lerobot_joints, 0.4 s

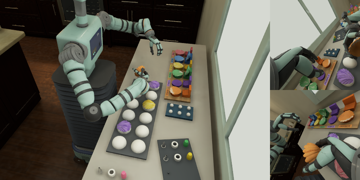R joints 36 48 -39 109 133 -62 70, 363 -32 1039, -64 77 0, 65 54 -54, 72, tips 12 -3 105, 18 82 106, 3 82 105. L joints 43 51 -25 130 78 -82 61, 443 98 1095, 14 -32 -94, -81 51 -30, 34, tips 13 -16 104, 18 -63 105, 3 -63 106. Torso joints 301. Base. Camera 560 -1071 1811, -16 73 -66, 98 21 -1
{"right_j1.pos": 36.0, "right_j2.pos": 47.7, "right_j3.pos": -39.3, "right_j4.pos": 108.9, "right_j5.pos": 133.0, "right_j6.pos": -62.1, "right_j7.pos": 70.4, "right_grip.pos": 89, "right_thumb_x.pos": 12.5, "right_thumb_y.pos": -2.5, "right_thumb_z.pos": 104.8, "right_index_x.pos": 17.7, "right_index_y.pos": 82.5, "right_index_z.pos": 105.7, "right_middle_x.pos": 3.4, "right_middle_y.pos": 81.7, "right_middle_z.pos": 105.4, "left_j1.pos": 43.0, "left_j2.pos": 51.1, "left_j3.pos": -25.0, "left_j4.pos": 130.0, "left_j5.pos": 78.3, "left_j6.pos": -81.7, "left_j7.pos": 61.2, "left_grip.pos": 43, "left_thumb_x.pos": 12.6, "left_thumb_y.pos": -16.0, "left_thumb_z.pos": 104.5, "left_index_x.pos": 18.1, "left_index_y.pos": -62.9, "left_index_z.pos": 105.1, "left_middle_x.pos": 3.2, "left_middle_y.pos": -63.0, "left_middle_z.pos": 105.7, "t1.pos": 300.7, "forward.pos": 0.0, "left.pos": 0.0, "turn_left.pos": 0.0}

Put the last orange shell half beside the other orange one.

{"right_j1.pos": 33.2, "right_j2.pos": 44.3, "right_j3.pos": -41.9, "right_j4.pos": 110.9, "right_j5.pos": 133.2, "right_j6.pos": -48.4, "right_j7.pos": 83.6, "right_grip.pos": 70, "right_thumb_x.pos": 12.6, "right_thumb_y.pos": 1.9, "right_thumb_z.pos": 105.3, "right_index_x.pos": 17.5, "right_index_y.pos": 79.7, "right_index_z.pos": 106.3, "right_middle_x.pos": 3.8, "right_middle_y.pos": 80.8, "right_middle_z.pos": 105.5, "left_j1.pos": 46.4, "left_j2.pos": 46.0, "left_j3.pos": -26.9, "left_j4.pos": 128.6, "left_j5.pos": 89.2, "left_j6.pos": -77.3, "left_j7.pos": 65.9, "left_grip.pos": 43, "left_thumb_x.pos": 13.1, "left_thumb_y.pos": -16.3, "left_thumb_z.pos": 104.5, "left_index_x.pos": 18.0, "left_index_y.pos": -63.0, "left_index_z.pos": 105.1, "left_middle_x.pos": 3.3, "left_middle_y.pos": -63.1, "left_middle_z.pos": 105.6, "t1.pos": 301.2, "forward.pos": 0.0, "left.pos": 0.0, "turn_left.pos": 0.0}
